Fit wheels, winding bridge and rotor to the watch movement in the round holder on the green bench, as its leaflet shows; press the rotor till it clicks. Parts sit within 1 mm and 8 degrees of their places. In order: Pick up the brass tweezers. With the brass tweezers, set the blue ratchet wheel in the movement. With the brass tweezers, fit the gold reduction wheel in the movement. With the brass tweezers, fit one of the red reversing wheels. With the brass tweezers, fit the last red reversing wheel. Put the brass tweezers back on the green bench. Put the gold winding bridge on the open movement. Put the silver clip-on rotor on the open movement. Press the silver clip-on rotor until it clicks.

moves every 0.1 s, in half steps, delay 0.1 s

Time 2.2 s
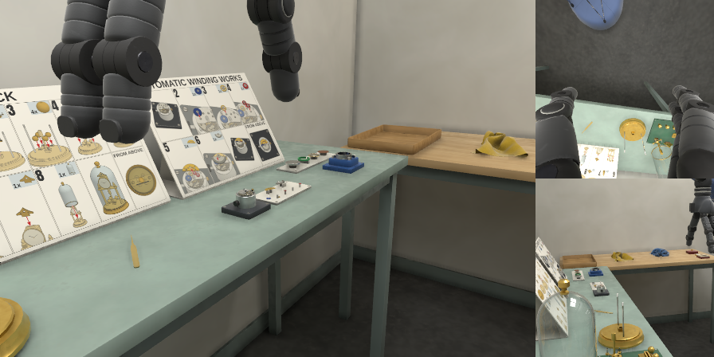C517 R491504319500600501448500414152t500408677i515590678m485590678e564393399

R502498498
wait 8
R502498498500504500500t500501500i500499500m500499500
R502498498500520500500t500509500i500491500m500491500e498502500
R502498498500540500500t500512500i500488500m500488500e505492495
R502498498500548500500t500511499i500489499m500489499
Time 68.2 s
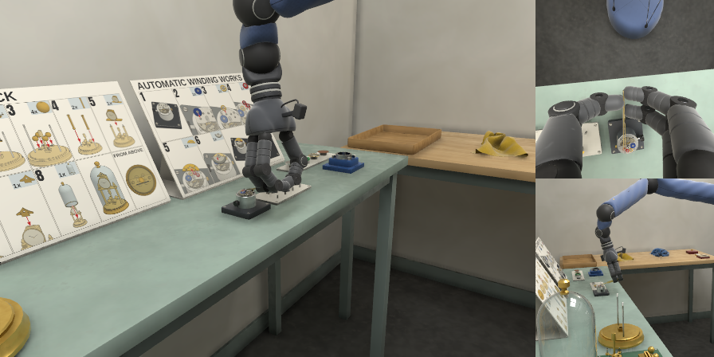C517 R507563441515596477428494430000t500488658i515506660m485509660e597437455

hold
hold
hold
hold
hold
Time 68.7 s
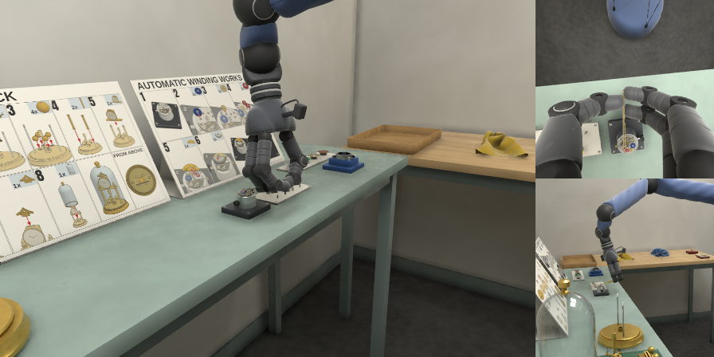C517 R507563441515596477428494430000t500488658i515506660m485509660e597437455

hold
hold
hold
hold
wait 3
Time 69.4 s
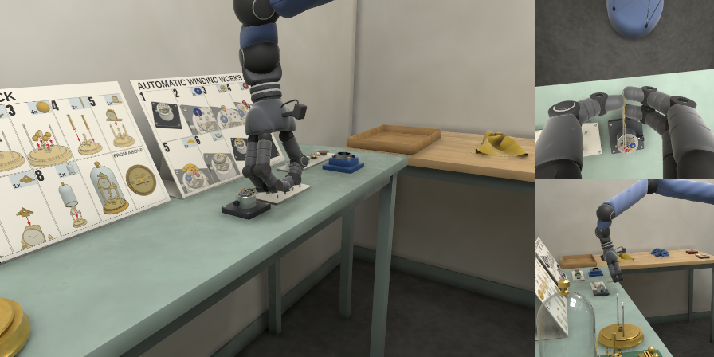C517 R507563441515596477428494430000t500488658i515506660m485509660e597437455

hold
hold
hold
hold
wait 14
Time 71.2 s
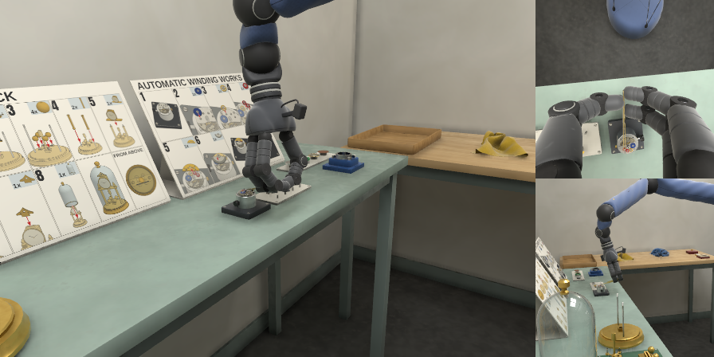C517 R507563441515596477428494430000t500488658i515506660m485509660e597437455

hold
hold
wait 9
Rt500505497i500496498m500495497
Rt500504498i500497499m500496498
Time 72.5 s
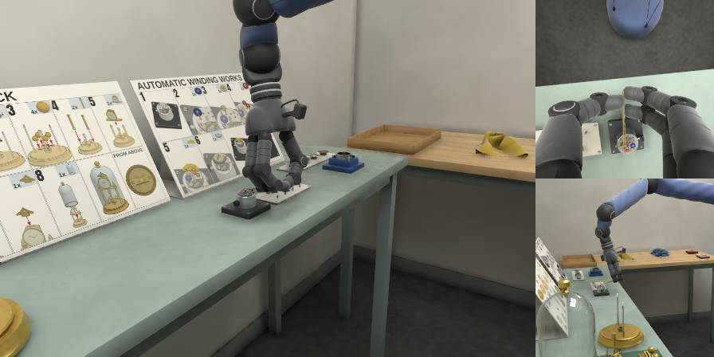C517 R507563441515596477428494430000t500488658i515506660m485509660e597437455

Rt500503499m500497499
Ri500498499
Rt500502499m500498499
hold
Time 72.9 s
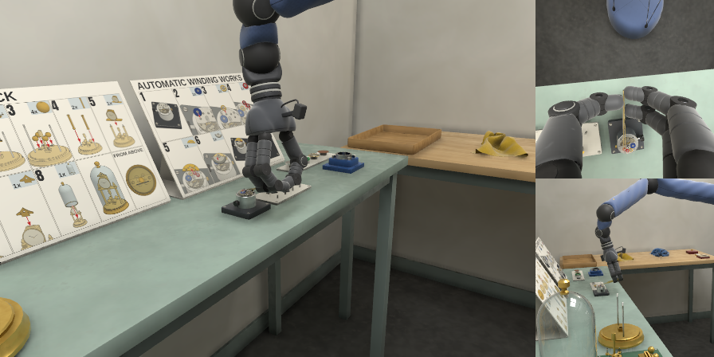C517 R507563441515596477428494430000t500488659i515507661m485509661e597437455

hold
R503496494i500498499
R505494493
Rt500502499m500498499
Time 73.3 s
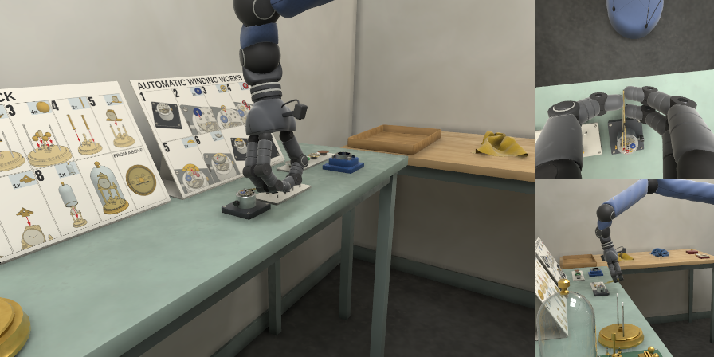C517 R507562441515596477428494430000t500487659i515507661m485509661e597437456

hold
hold
R499486496
R495476493
R476474482502504500500
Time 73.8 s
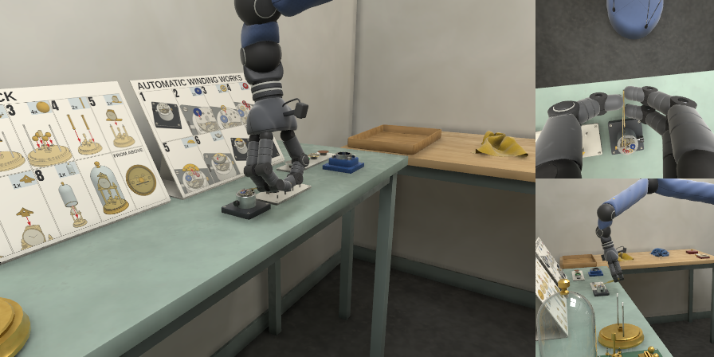C517 R507561440515596477428494430000t500487659i515507661m485509661e598437456

R455480467504510503500e468498485
R432484453506512503500
R421488445507514505500
R416494443507516505500
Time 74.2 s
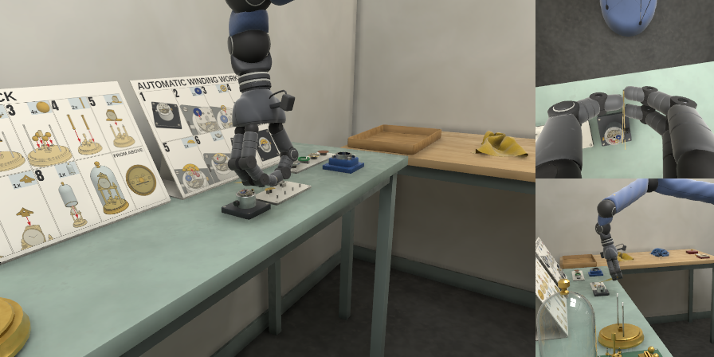C517 R499557435512597478425495434000t500487659i515507661m485509661e592435453

R418500443507518505500e439518473
R418506443507516505500e436518468
R418514443507516505500e434524466
R418520443507516505500
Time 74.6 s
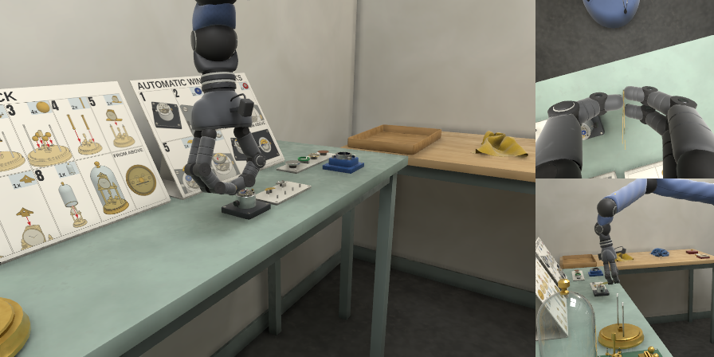C517 R479558422506598483417496445000t500487659i515507661m485509661e576439444

R417526445507516505500
R421530445507516505500
R421530445507516505500e431532451
R421530445508516503500
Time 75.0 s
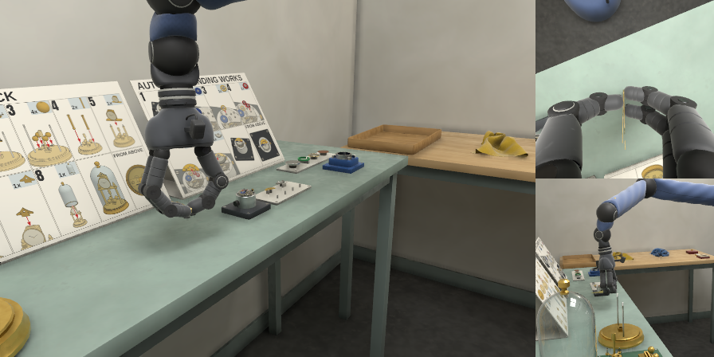C517 R463563412502599486412496453000t500487659i515507661m485509661e565445438

R423532448510514503500
R436534458507512505500
R456538469505508505500
R478536485
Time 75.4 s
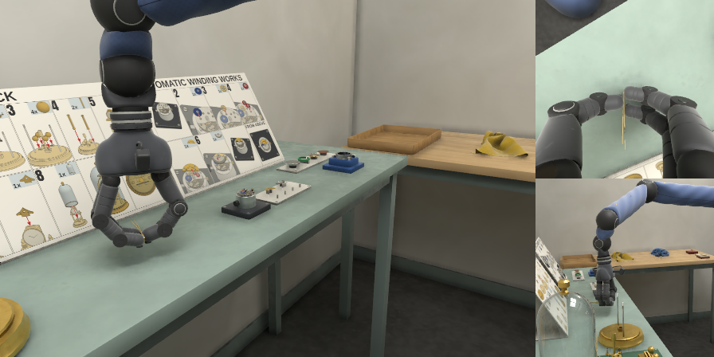C517 R447571401500600491407496463000t500487659i515507661m485509661e551451426

R495530493502502502500
R502516500
hold
R500498498
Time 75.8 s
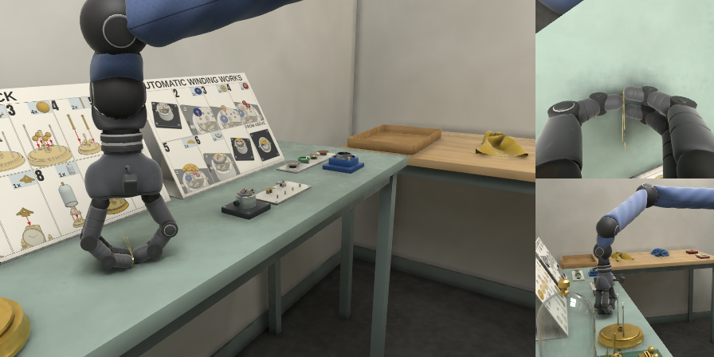C517 R444577399498600492407495465000t500487659i515507661m485509660e549456424

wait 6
R500500498
hold
hold
hold
Rt500501500i500499500m500499500
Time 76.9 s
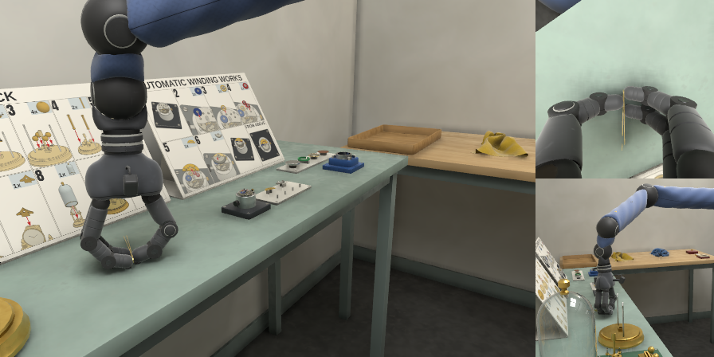C517 R444577400498600493407495465000t500487659i515507661m485509660e549456424

Rt500499500i500501500m500501500
Rt500497500i500502500m500502500
Rt500496500i500503499m500504500
Ri500503499m500504500
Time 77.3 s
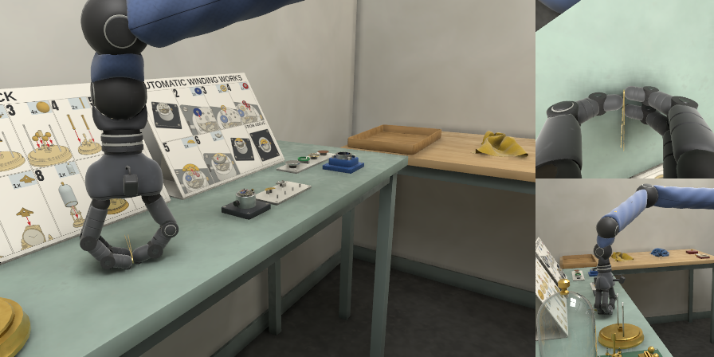C517 R444577400498600493407495465002t500485659i515509661m485511660e549456424

hold
Rt500497501m500503501
hold
hold
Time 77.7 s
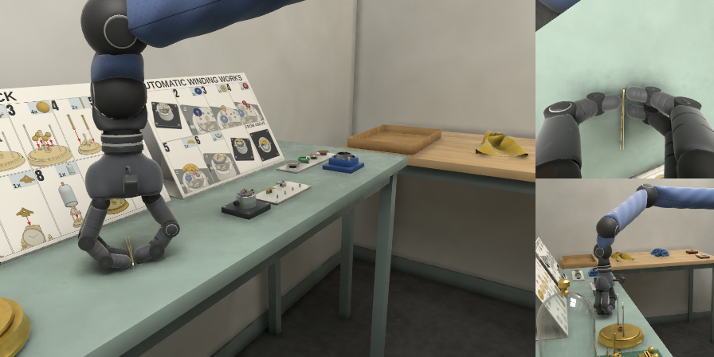C517 R444577400498600493407495465007t500483659i515511660m485513660e549456424

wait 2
R502498498
R504496499
R506494501
R508494501
R510494502t500502500i500503500m500499500
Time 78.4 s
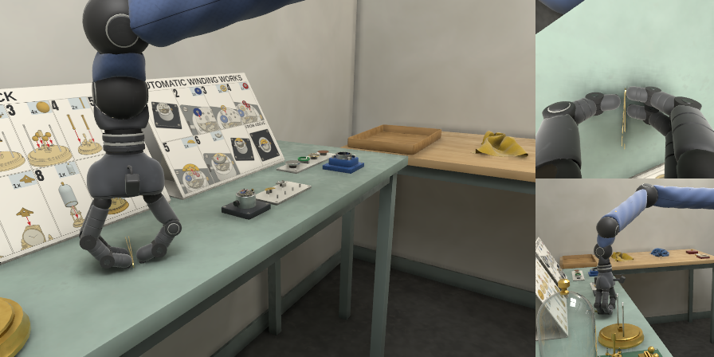C517 R445577400498600493407495465009t500482659i515511660m485515661e549456425

R512494502t500503499
R514494502i500502500
R514490502
R512486502e504490503
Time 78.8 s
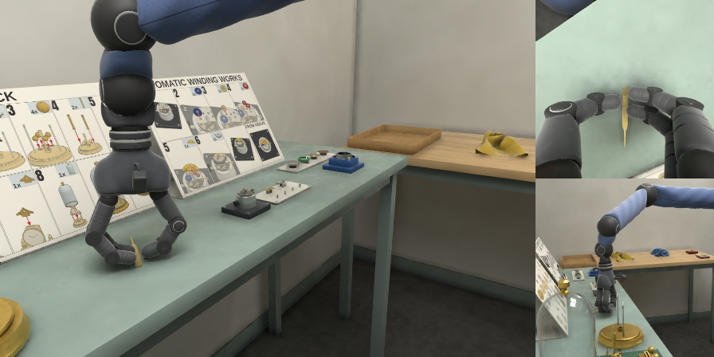C517 R447576401498600493407495465007t500484659i515514660m485514661e552455427

R510476502
R506470499
R502478498
hold
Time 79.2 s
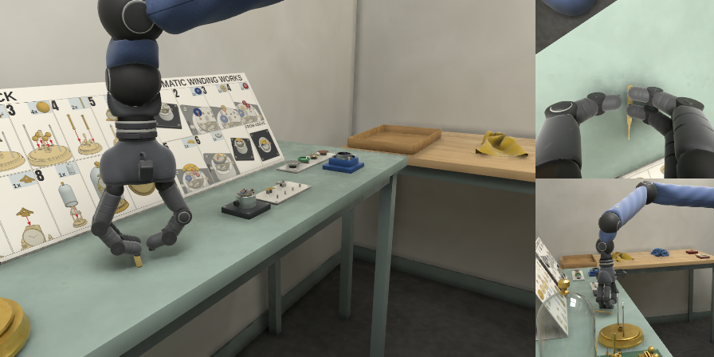C517 R449572402498600493407495465007t500484658i515514660m485514661e554451429

hold
hold
hold
R501486504500498500500t500494500i500506500m500506500
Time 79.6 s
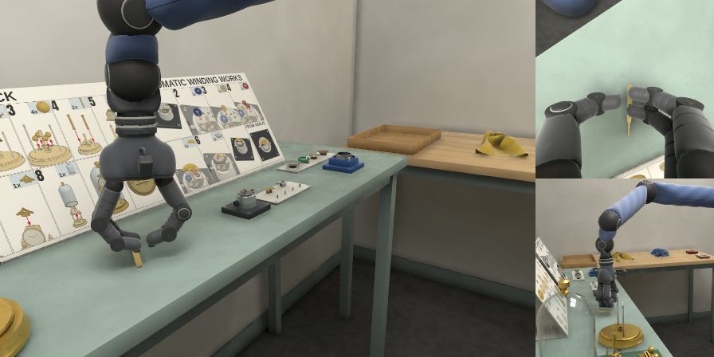C517 R449571402498600492407495465007t500484658i515514660m485514661e554451429

R504474513500494500500
R514460526502484500500
R528458539502474500500
R542468559502464500500e530462519
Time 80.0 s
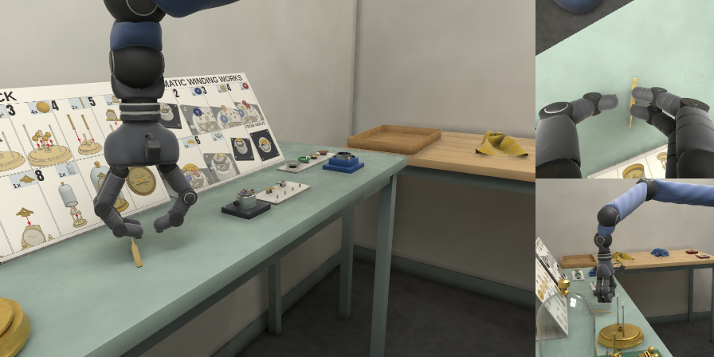C517 R451565406498600493410495457018t500479658i515519660m485519661e556447430

R552484573502454498500e533466521
R555496579502448498500e533472521
R557498579502448500500e533474521
R555498579502448500500
